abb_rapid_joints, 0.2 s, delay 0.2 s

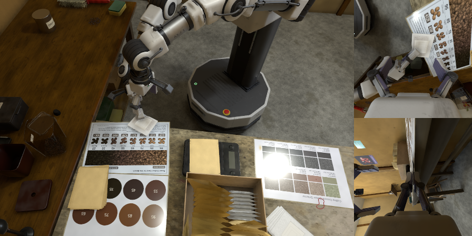R joints 87 -18 34 109 -55 139, 756 157 7, 34 93 -12, -5 -11 -99, 1. L joints 115 -6 41 3 -73 -62, 736 180 101, 1 0 -100, 92 39 1, 96. Torso joints 490. Camera 964 653 787, -34 -43 -84, -79 62 0
T_ROB_R: MoveAbsJ [86.5,-18.1,33.7,108.8,-55.5,139.1], vmax, fine, tool0;
T_ROB_R: g_MoveTo 1.4;
T_ROB_L: MoveAbsJ [115.0,-6.3,41.2,2.6,-72.7,-61.8], vmax, fine, tool0;
T_ROB_L: g_MoveTo 96.0;
Set_torso [490.3];

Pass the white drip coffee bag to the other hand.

T_ROB_R: MoveAbsJ [85.9,-17.9,33.2,110.3,-56.7,137.8], vmax, fine, tool0;
T_ROB_R: g_MoveTo 0.0;
T_ROB_L: g_MoveTo 95.4;
